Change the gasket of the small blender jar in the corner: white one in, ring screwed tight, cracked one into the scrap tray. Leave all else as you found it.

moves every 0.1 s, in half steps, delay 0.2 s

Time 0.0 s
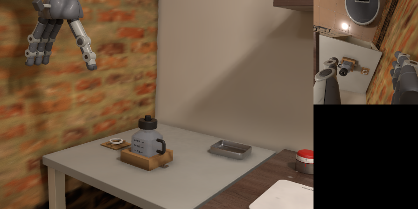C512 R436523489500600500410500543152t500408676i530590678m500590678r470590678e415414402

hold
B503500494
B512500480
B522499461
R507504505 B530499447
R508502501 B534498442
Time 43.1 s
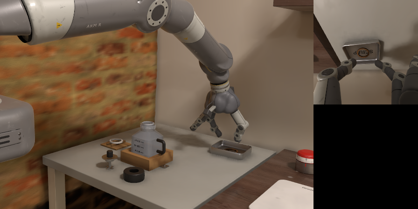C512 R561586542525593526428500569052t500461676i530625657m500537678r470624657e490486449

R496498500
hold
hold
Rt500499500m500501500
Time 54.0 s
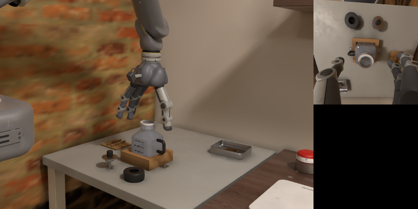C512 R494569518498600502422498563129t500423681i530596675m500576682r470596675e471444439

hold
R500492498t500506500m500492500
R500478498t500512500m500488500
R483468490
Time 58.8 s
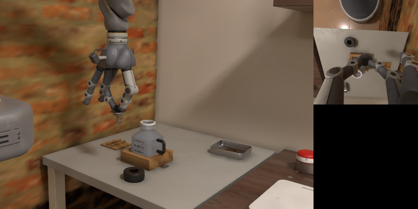C512 R473554506501600500422501563013t500479675i530600674m500516678r470600674e456426428

R581504548r500500499
R552512532
R526516515
R509510505r500497501
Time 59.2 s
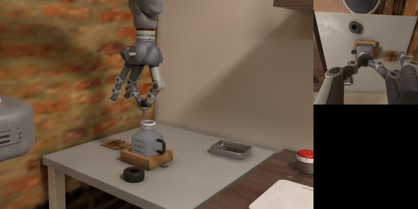C512 R490553516500600499422501563013t500479675i530598675m500516678r470598676e465435434

hold
hold
R498506500
R498512500
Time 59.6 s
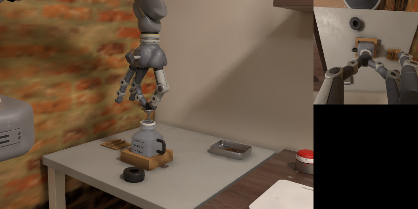C512 R493556518501600499422501563013t500479675i530598675m500516678r470595676e467438437

R498514500
R500512500
hold
hold
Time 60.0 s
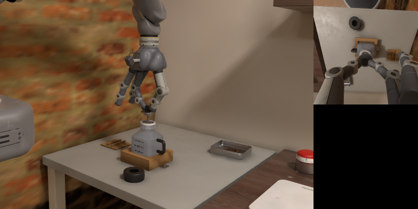C512 R493558518501600499422501563013t500479675i530598675m500516678r470595676e467439437

hold
R500510500
R500522500
R500524500
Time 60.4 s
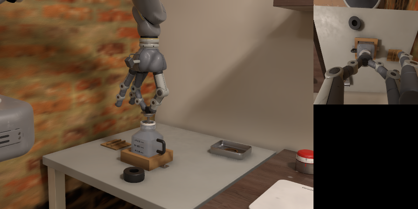C512 R493559518501600499422501563013t500479675i530598675m500516678r470595676e468439437

R500520500
R500518498
R500514498
R500508500
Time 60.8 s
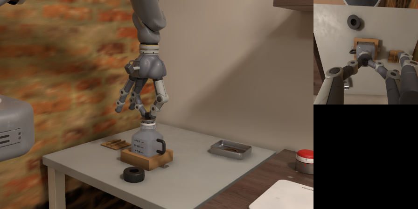C512 R493564518501600499422501563013t500479675i530598675m500516678r470595676e469441439

hold
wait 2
R500500500t500504499m500494498
R500502500t500499500m500499500
Rt500498500m500501500
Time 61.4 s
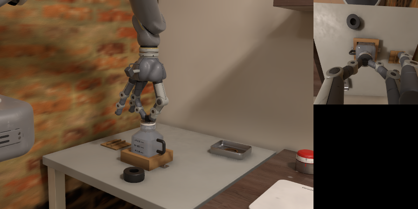C512 R493566518501600499422501563013t500479675i530598675m500516678r470595676e469442440

Rt500497500m500503500
Rt500497500m500504500
R500498500t500492500i500508496m500510500r500509496
R500490500t500485500i500515491m500517500r500517491
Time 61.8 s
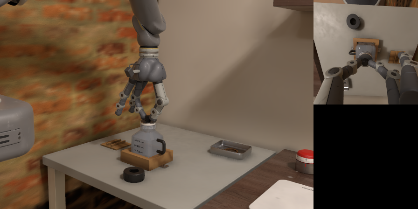C512 R493566518501600499422501563017t500477676i530598675m500517678r470595676e469442440

R500478498t500478500i500519488m500523500r500517490
R496460486500498500500i500515489m500520500r500516489
R492452471502494502500i500510492r500514489
R487466441502486502500i500508493r500511492
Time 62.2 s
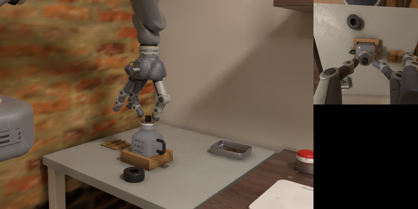C512 R493564518501600499422501563046t500464676i530611668m500533678r470609669e469441439

R483488415500482500500m500502500r500507494
R480500404498480500500
R478504404498480500500
R479520412498480500500i500501499r500505496
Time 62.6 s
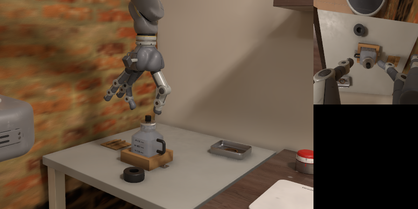C512 R490557506501600501417500556069t500453676i530623659m500545678r470624657e465432428

R482542422498482502500r500505496
R490568451498490502500
R497588476500496500500
R497594494
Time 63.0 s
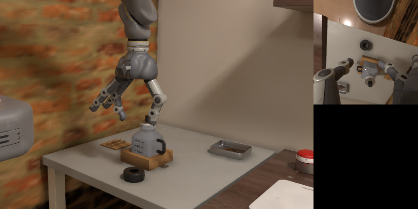C512 R486562487500600500409500542069t500452676i530624657m500545678r470623659e463425418

R498588498
R500564500
R500538500
R500516500
